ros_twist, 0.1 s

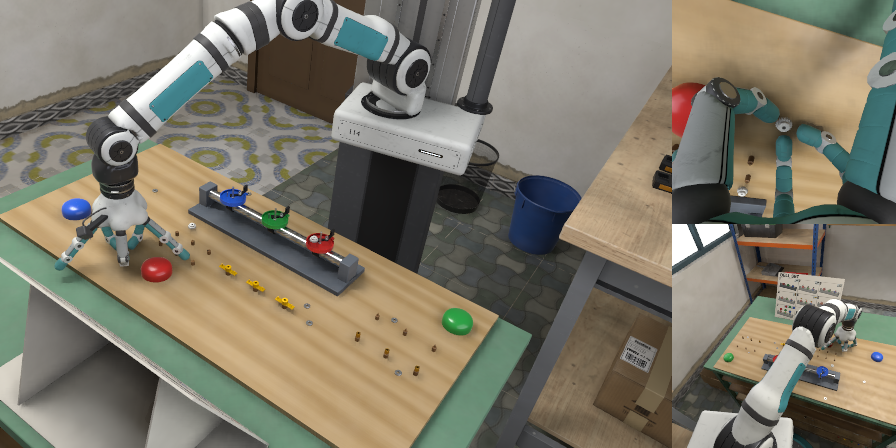R 634 -355 16, 0 0 -100, -81 -59 0, 27, tips 0 -21 133, 113 -36 129, 13 17 132, -13 18 133, -113 -37 129. Base. Camera 1396 268 812, -78 -21 -58, -34 93 12

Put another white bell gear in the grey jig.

twist: {linear: {x: 0.000, y: 0.000, z: 0.000}, angular: {x: 0.00, y: 0.00, z: 0.00}}
gripper: {position: 0.018}
thumb: {thumb_x: 0.000, thumb_y: 0.010, thumb_z: 0.000}
index: {index_x: 0.000, index_y: 0.000, index_z: 0.000}
middle: {middle_x: -0.010, middle_y: -0.010, middle_z: 0.000}
ring: {ring_x: 0.010, ring_y: -0.010, ring_z: 0.000}
little: {little_x: 0.000, little_y: 0.000, little_z: 0.000}
cmd_vel: {linear: {x: 0.000, y: 0.000}, angular: {z: 0.00}}
